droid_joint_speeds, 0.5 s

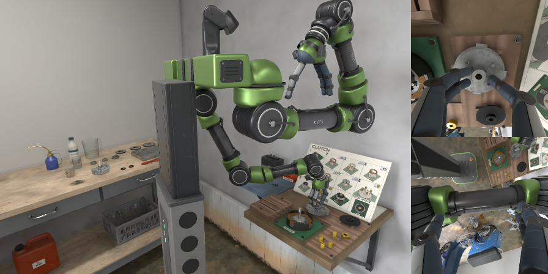R joints 0 79 129 0 112 0, 261 -220 1487, 0 0 -100, 100 0 0, 126, tips 0 -75 146, 12 74 147, -12 74 147. L joints -24 18 84 -20 -69 -147, 604 30 891, -2 0 -100, 99 14 -2, 30, tips 0 24 146, 12 -23 147, -12 -23 147. Torso joints 681. Base. Camera -311 -839 1576, 34 90 -27, 93 -36 -4

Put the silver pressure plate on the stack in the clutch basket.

[0.00, 0.00, 0.00, 0.00, 0.00, 0.00, 0.00, 0.000, 0.000, 0.000, 0.000, 0.000, 0.000, 0.000, 0.000, 0.000, 0.00, 0.00, -0.03, 0.00, 0.02, 0.01, 0.78, 0.000, -0.005, 0.000, 0.000, 0.004, 0.000, 0.000, 0.004, 0.000, 0.000, 0.000, 0.000, 0.000]
